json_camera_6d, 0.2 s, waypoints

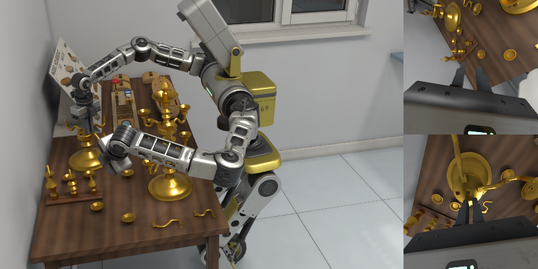R -451 -15 1670, 1 87 49, 55 -41 73, 9. L -294 97 1301, -39 41 82, 54 83 -15, 24. Base. Camera 1743, -1 -87 -50
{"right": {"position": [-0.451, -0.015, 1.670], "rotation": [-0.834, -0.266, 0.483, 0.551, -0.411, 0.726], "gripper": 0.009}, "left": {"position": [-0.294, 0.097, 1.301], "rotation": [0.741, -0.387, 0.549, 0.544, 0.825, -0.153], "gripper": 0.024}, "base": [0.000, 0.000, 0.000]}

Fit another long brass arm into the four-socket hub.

{"right": {"position": [-0.451, -0.014, 1.671], "rotation": [-0.835, -0.265, 0.483, 0.551, -0.413, 0.726], "gripper": 0.028}, "left": {"position": [-0.294, 0.098, 1.300], "rotation": [0.740, -0.387, 0.549, 0.544, 0.825, -0.152], "gripper": 0.033}, "base": [0.000, 0.000, 0.000]}
